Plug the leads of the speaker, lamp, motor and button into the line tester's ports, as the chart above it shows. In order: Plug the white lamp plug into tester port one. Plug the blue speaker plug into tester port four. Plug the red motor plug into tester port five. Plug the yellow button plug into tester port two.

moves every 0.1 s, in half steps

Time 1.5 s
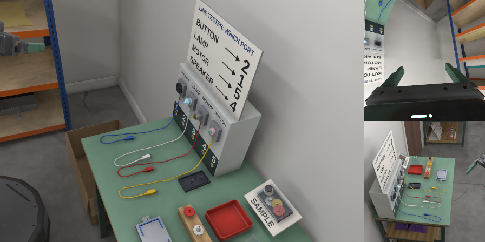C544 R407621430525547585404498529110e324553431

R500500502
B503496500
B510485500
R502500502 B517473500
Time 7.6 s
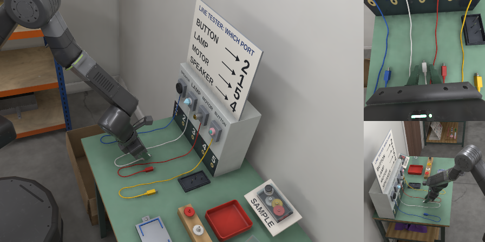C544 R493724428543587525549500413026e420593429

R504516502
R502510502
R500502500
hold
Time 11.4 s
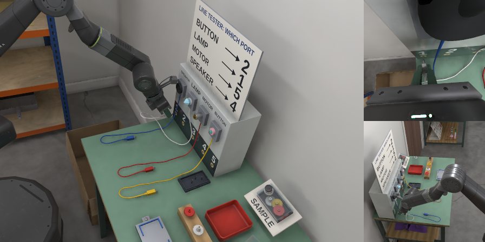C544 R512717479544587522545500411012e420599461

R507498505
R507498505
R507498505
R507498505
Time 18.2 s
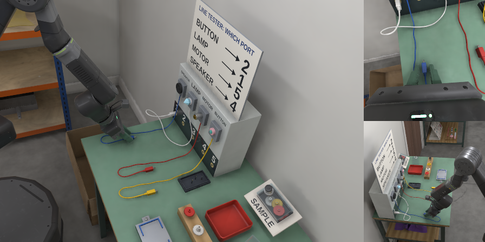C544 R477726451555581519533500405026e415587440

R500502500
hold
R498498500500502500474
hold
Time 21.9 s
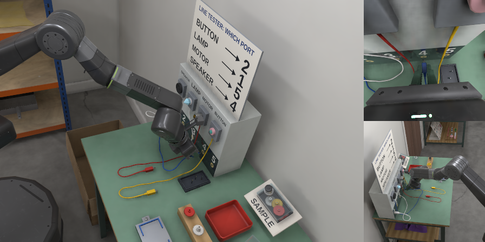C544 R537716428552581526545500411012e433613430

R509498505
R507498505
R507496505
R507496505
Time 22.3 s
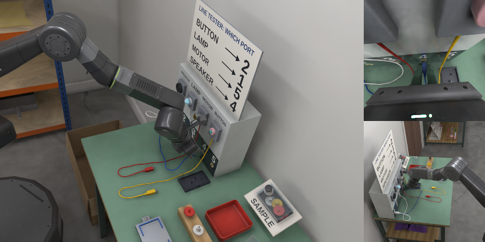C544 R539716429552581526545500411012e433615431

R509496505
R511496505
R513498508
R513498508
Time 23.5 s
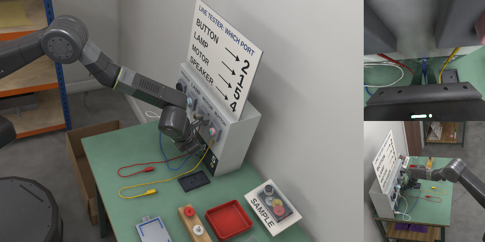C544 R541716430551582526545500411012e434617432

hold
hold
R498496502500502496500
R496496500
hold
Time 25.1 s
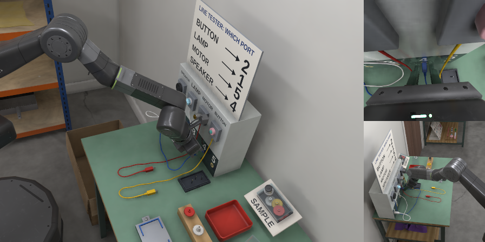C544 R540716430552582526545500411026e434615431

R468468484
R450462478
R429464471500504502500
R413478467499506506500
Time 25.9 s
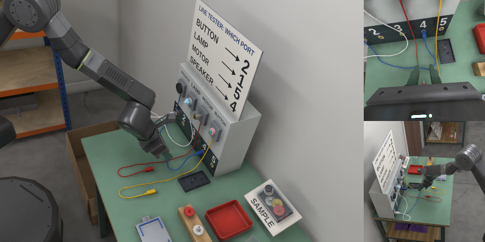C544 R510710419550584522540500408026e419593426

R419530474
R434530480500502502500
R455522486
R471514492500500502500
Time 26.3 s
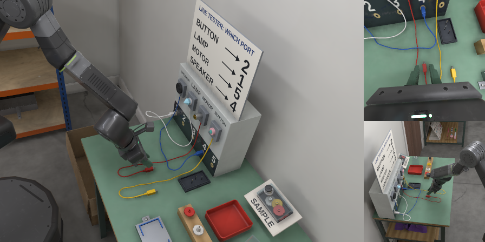C544 R496716414549585520538500408026e416590422

R486506496
hold
hold
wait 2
R498500502
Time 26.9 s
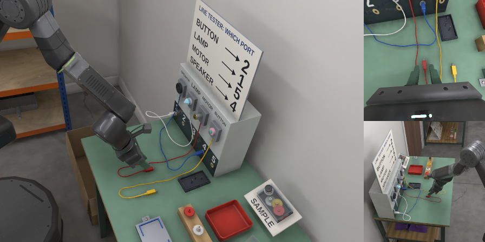C544 R494717414548585521539500408026e416590422

hold
hold
R500498502
hold
hold
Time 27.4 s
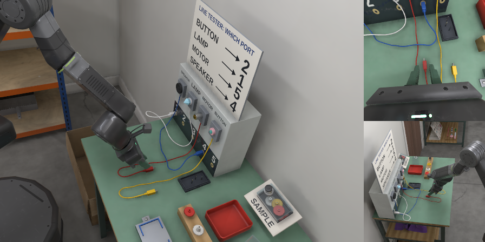C544 R494717414548585520539500408026e416590422

R500506500
R504514502
R508522503
R507524505
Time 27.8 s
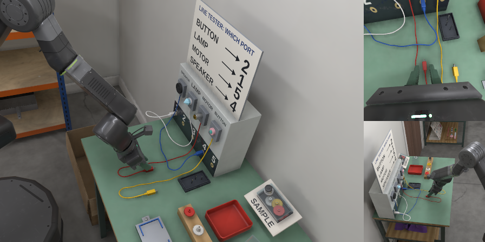C544 R495719414548585520539500408026e418592422

R507524505
R507520505
R504518502
R502514502
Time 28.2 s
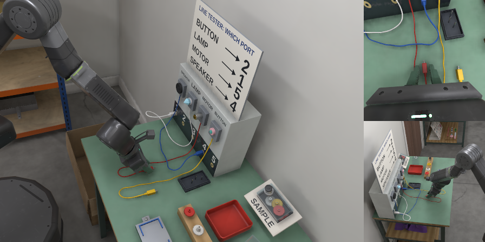C544 R497725415548585521539500408026e421596422

R502506500
hold
hold
R498498500500500500474
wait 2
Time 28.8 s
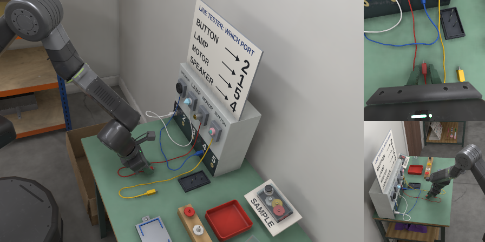C544 R498726415548585521539500408026e422597422

hold
hold
hold
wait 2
R498490500
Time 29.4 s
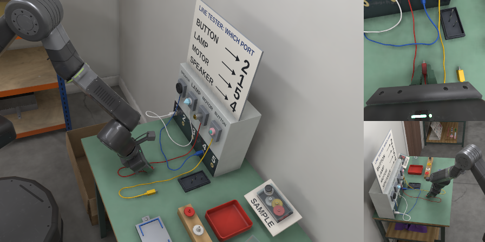C544 R498726415548585521539500408012e422597422

R500478496
R507460493
R519446490
R544446489500498500500
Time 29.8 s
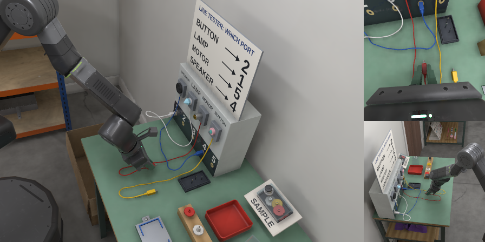C544 R500719414548585521539500408012e419593422

R568458488500496500500
R586476491500496500500
R596492494500496498500
R597500496500496498500
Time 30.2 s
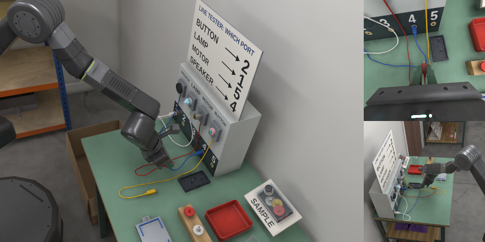C544 R517713411547585522542500409012e424600422

R593500496500496498500
R585502499498496498500
R572506505
R559508511500498498500
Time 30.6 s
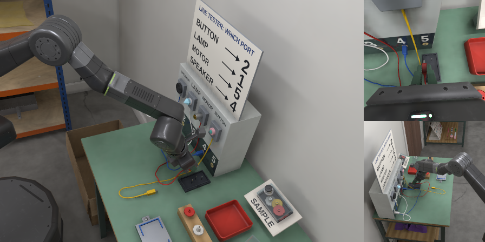C544 R536714411547585523544500410012e432614422

R549508514
R535508512
R521506509
R507502505
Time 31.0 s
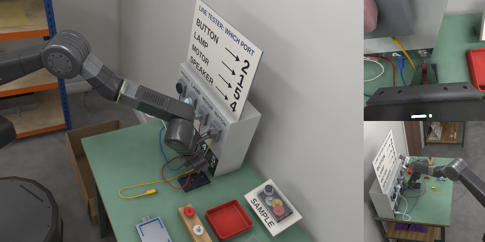C544 R544717414547585523545500411012e436623424

hold
hold
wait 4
R498496498
hold
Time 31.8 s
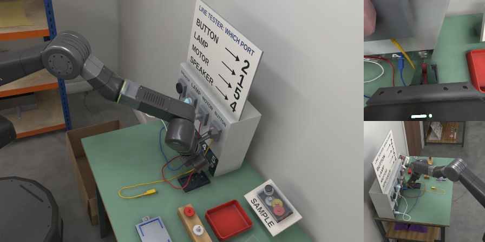C544 R544717414547585523545500411012e437624424

hold
hold
R500498502
R503500504
R507500507
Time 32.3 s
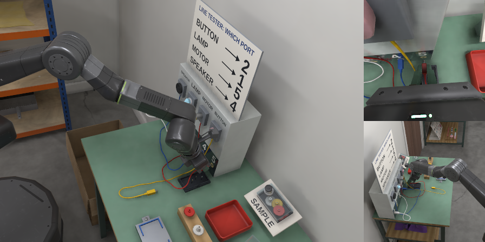C544 R545717414547585523545500411012e437624424

R507498505
R507496505500500500500
R507496505
R509498505
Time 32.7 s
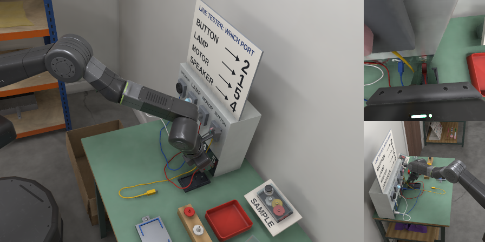C544 R547717415547585523545500411012e438627424

R509498505
R511498505
R511498507
R513498508
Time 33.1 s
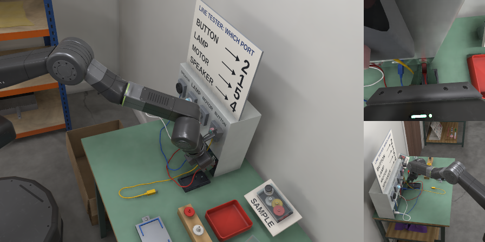C544 R548717416546586523545500411012e438629425

R513498508
R513498508
R513498508
R500500500500500500500
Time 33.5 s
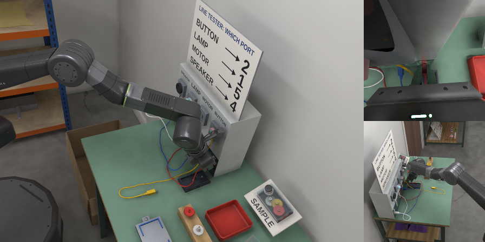C544 R549717416545586523545501411012e439631425

R500498500500500498500
hold
hold
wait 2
R498498502500500496500
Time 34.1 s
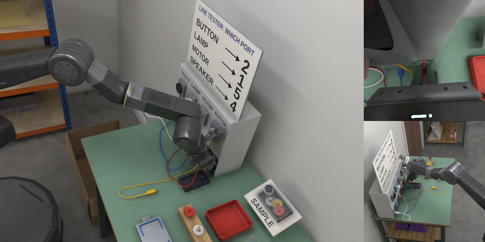C544 R549717416545586524545501411012e439630425

R496498500
hold
hold
R494498499500500500515
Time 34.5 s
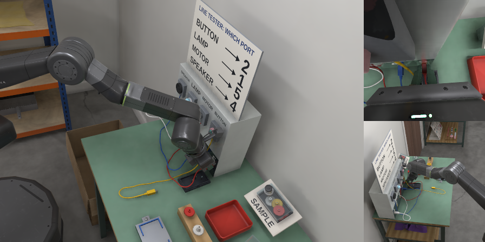C544 R549717416547585524545500411012e438629425

R494498499500500500514
hold
hold
hold
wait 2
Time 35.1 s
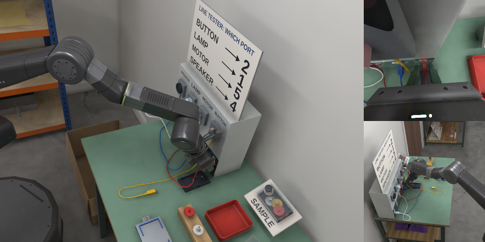C544 R548717416547585524545500411026e438628425

hold
R492490497
R485482492
R471468486
R456462478
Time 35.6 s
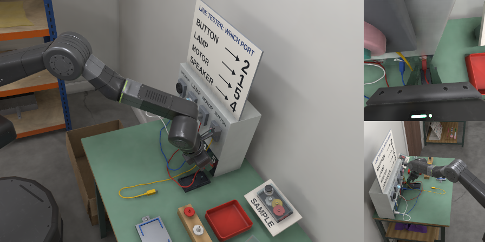C544 R546715415547585524545500411026e436623424

R438462468500502500500
R422472462500504502500
R412486459500506502500
R411500455500506504500
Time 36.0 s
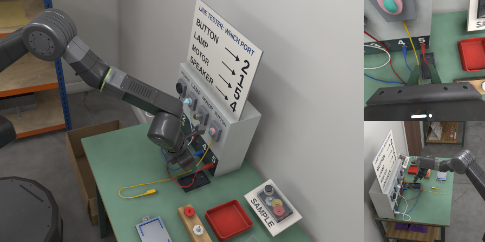C544 R530708407547585522542500409026e428607420

R411508455498506504500
R411510455498506502500
R411516457500504502500
R414524459500504502500
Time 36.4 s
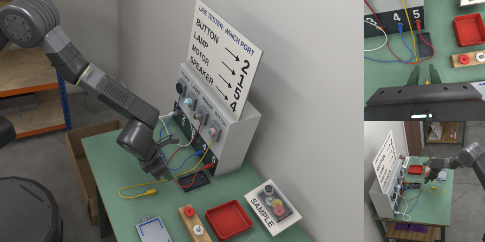C544 R511710397547586520539500408026e420597415

R428528465
R443526473500502502500
R460520481
R477514489
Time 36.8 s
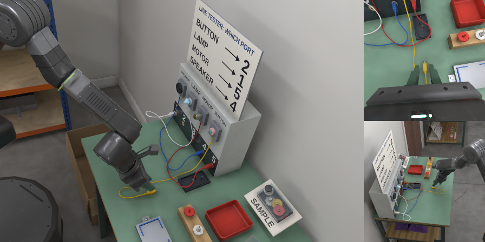C544 R499716391547586519537500407026e417594410

R488506497
hold
R498498502
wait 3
R500500502
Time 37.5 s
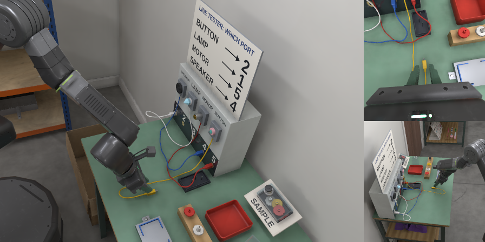C544 R498717390546587519537500407026e417594409

hold
hold
hold
R502506502
R504514502
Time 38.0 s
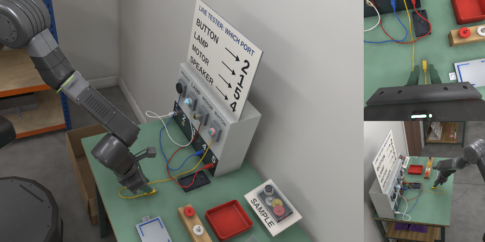C544 R498718390546587519537500407026e418595409

R507522505500498500500
R509524505
R507524505
R506522503
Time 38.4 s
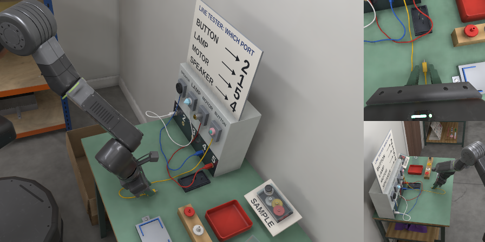C544 R500724391546587519538500408026e421599409

R506516503
R504514502
hold
hold
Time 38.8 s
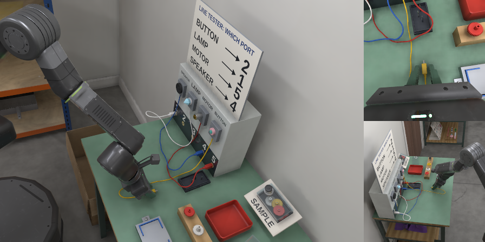C544 R501726392546587519538500407026e422602409

R498498502498500500474
hold
hold
hold
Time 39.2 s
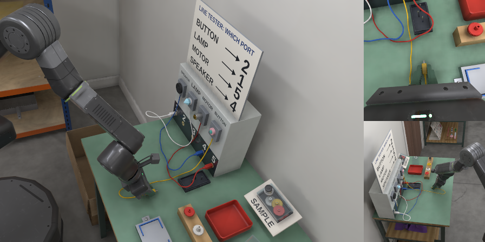C544 R501726392546587519538500407014e422601409

hold
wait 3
R499490506
R502478512
R505458523
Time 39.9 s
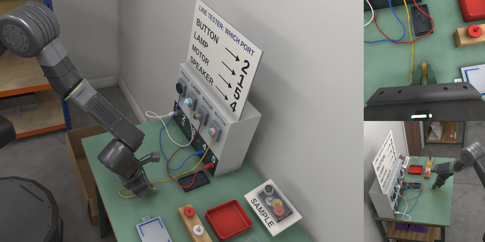C544 R501724393546587518538500407012e422600410

R507442537
R509438558
R512444578500498500500
R515464593500496500500
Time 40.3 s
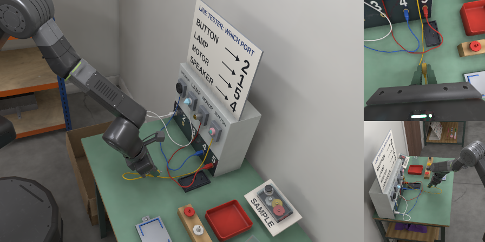C544 R503714402546587518538500408012e418592419

R514482600500496500500
R513496604502496500500
R513500606
R513500604500496498500
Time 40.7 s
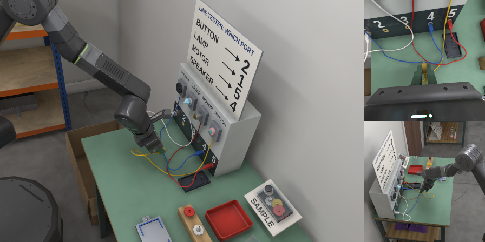C544 R507710424545587520541500409012e418591431

R513500604500496500500
R513500604500496500500
R513500602500496500500
R519504593500496498500
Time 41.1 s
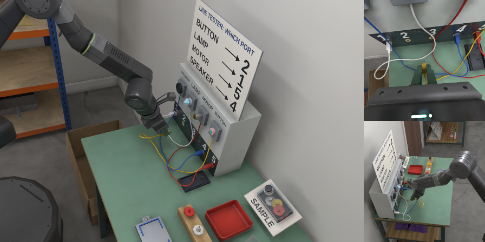C544 R510711449544587521543500410012e419593444

R523510577502496498500
R527518558
R529520540
R525518525
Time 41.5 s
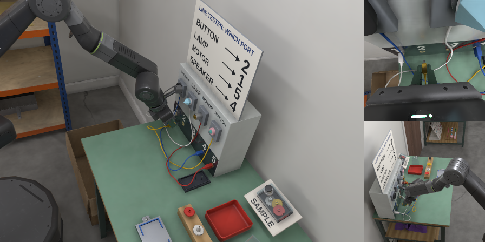C544 R516714461544587523545500411012e423599451

R518512514
hold
R500498500
R498498500
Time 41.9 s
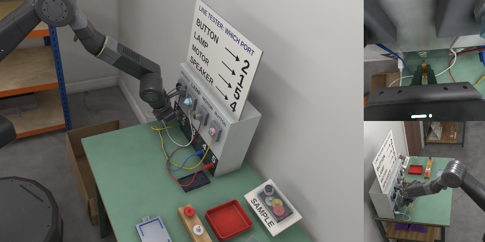C544 R519717464545587523545500411012e424602453

hold
hold
R502496500
R506496503
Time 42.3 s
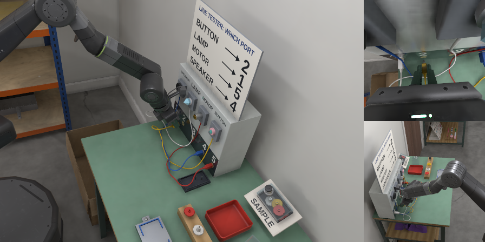C544 R520716464544587523545500411012e424602453

R507498505
R509498505
R509498505
R507498505
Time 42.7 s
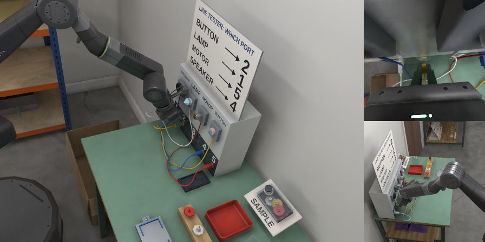C544 R522717465544587523545500411012e425604453

R507498505
R509498505500500500500
R511498505
R513498508
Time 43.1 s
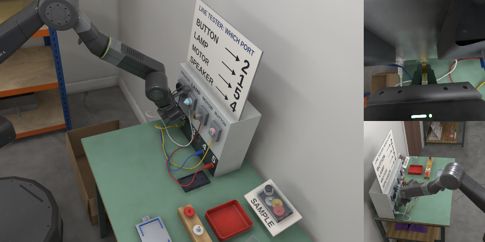C544 R523717466543587522545500411012e426605454

R513498508
R511498507
R513498508
R515498508
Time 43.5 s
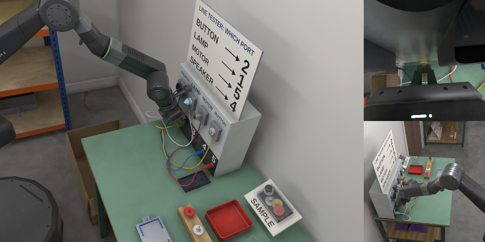C544 R524717466543588522545500411012e427606454

R500500500500500498500
hold
hold
R500498502
hold
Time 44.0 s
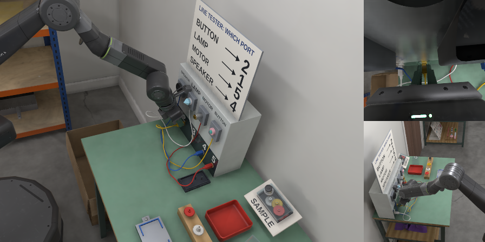C544 R524717466543587522545500411012e426606454

hold
R498498500500500496500
R496498500
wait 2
R494498499500500500514
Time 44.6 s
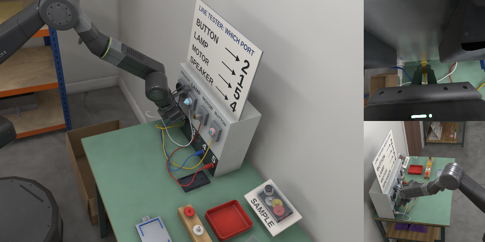C544 R524717466545587522545500411012e426605454

hold
hold
hold
R498498498
